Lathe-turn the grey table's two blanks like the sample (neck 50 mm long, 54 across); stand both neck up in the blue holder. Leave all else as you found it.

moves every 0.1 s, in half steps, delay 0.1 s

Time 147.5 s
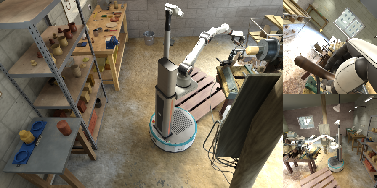C546 R773779712539592493592462509026t521538677i530586678m506586677r482582672l461584655e644716636

hold
hold
R501496488
hold
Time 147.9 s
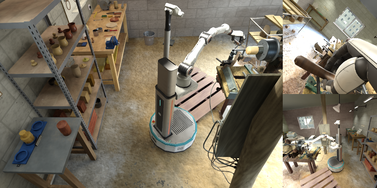C546 R773779712539592493592462509026t521538677i530586678m506586677r482582672l461584655e644716636

hold
hold
hold
hold
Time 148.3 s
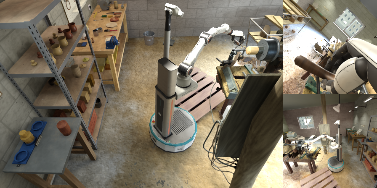C546 R773779712539592493592462509026t521538677i530586678m506586677r482582672l461584655e644716636

hold
hold
hold
hold
